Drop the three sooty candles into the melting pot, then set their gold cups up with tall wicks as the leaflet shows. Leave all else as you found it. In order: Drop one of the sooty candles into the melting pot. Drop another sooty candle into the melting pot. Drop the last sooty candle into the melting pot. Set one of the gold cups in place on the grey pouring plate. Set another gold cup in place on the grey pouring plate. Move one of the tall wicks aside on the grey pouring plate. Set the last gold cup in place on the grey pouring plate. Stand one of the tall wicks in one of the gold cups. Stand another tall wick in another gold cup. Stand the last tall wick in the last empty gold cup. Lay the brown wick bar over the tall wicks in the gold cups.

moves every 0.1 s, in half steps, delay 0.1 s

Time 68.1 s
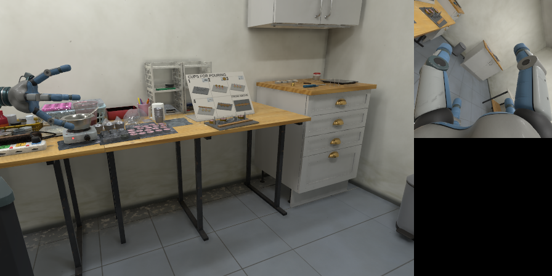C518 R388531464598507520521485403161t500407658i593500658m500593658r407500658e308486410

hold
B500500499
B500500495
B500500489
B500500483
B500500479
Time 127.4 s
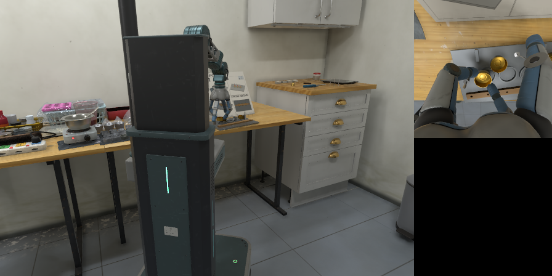C518 R517584615500600500595500469035t500473657i612500647m500527657r388500648e490482559

R506506499500494500500
hold
hold
hold
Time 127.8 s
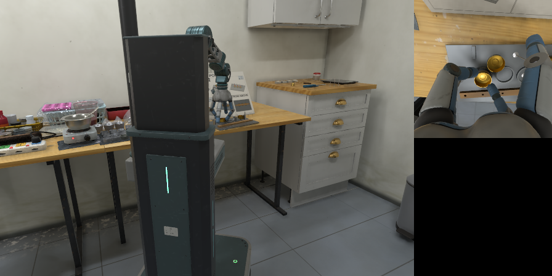C518 R519586615500600500597500475035t500473657i612500647m500527657r388500648e492483560

R500504500
R500508500
R500512500
R500512500t500502500m500497499
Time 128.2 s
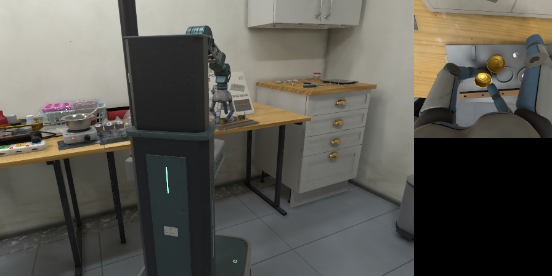C518 R519587615500600500597500474035t500473657i612500647m500527657r388500648e492483560

Rt500501500m500499500
Rt500499500m500501500
R500500500t500497500m500503500
Rt500496500m500504500
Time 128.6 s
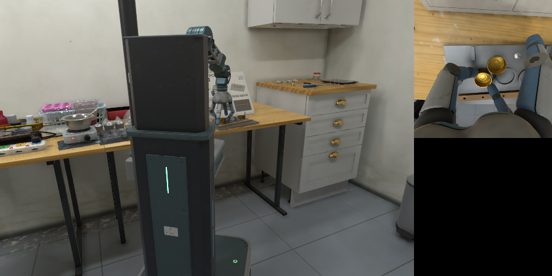C518 R519588615500600500597500474036t500473657i612500647m500528658r388500648e492483561

Rm500503500
Ri506500496m500502500r494500496
Ri508500494r492500494
Ri508500494r491500493
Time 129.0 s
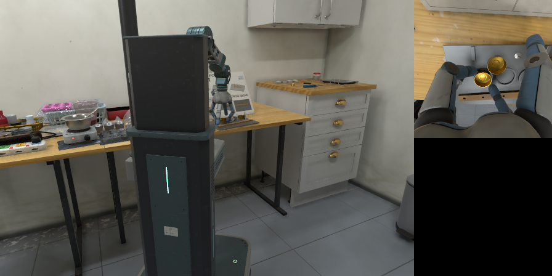C518 R519588615500600500597500474044t500469657i613500647m500531658r387500647e492483561

Ri507500495r493500494
Ri505500496r495500496
hold
Rt500499500
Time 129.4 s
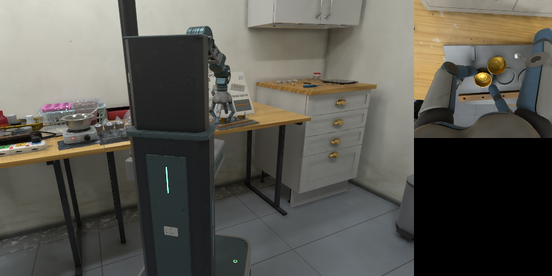C518 R519588615500600500597500474044t500469657i623500639m500532658r378500639e492483561

Rr499500499
R500488500
R500468500
R502452512500502500500m500501500
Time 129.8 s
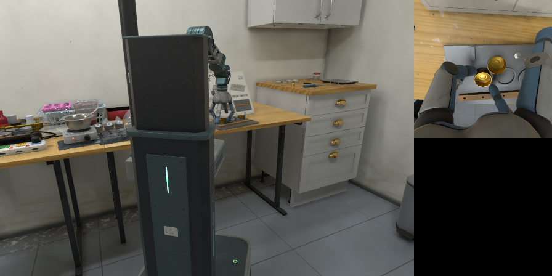C518 R519587615500600500597500474045t500468657i624500638m500532658r376500638e492483560

R505446535500506500500
R509458550500510500500t500499500m500501500
R509480550500512500500
R507496537
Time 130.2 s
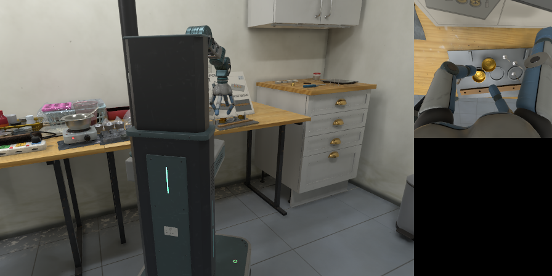C518 R520577621500600500596500470046t500467657i624500638m500532658r376500638e492483561

R503500519500504500500
hold
hold
hold
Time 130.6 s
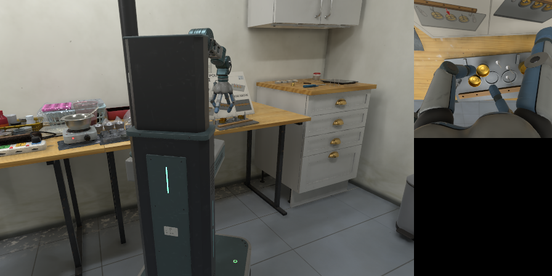C518 R521577626500600500594500466047t500467657i624500638m500533658r376500638e493485564

R500516500500498500500
R500530500
R500542500
R500542498
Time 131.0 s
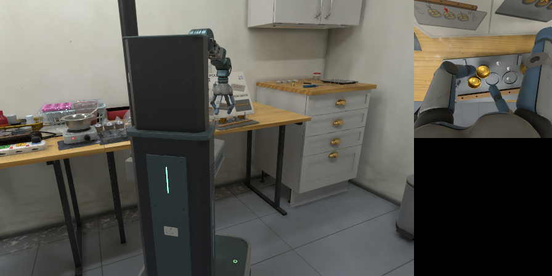C518 R521580626500600500594500467047t500467657i624500638m500533658r376500638e494486565

R500538498
R500530500
R500516502
hold
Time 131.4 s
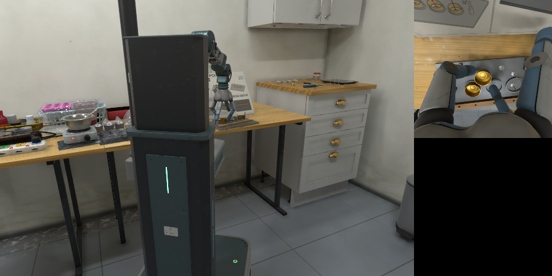C518 R521588625500600500594500467047t500467657i624500638m500533658r376500638e495487568

hold
Rt500505500m500494500
hold
Rt500505500m500494500
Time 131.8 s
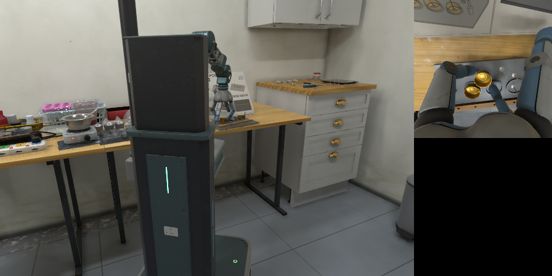C518 R521588626500600500594500467045t500468657i624500638m500532658r376500638e495487568

Rt500505500m500494500
Rt500505500m500494500
Rt500502499m500496498r501500501
Rt500502498i497500503m500495497r505500504
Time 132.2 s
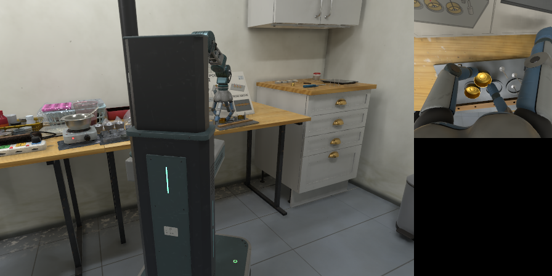C518 R521588626500600500595500467035t500473658i624500638m500526659r376500638e495487568

Ri496500504r506500505
Ri495500504r506500505
Ri496500503r504500504
Ri497500503r504500504
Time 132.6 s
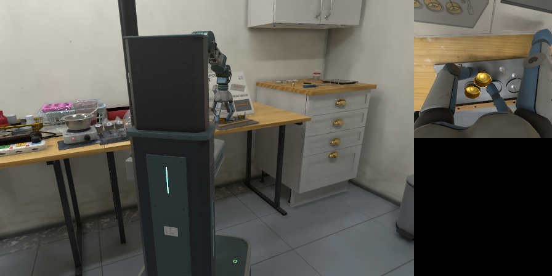C518 R521588626500600500594500467034t500472657i620500642m500526657r381500642e495487568

Ri494500504r506500504
R500488498r501500501
R502466498500498500500i497500502r501500500
R519458493500490500500t500503499i498500502r502500501
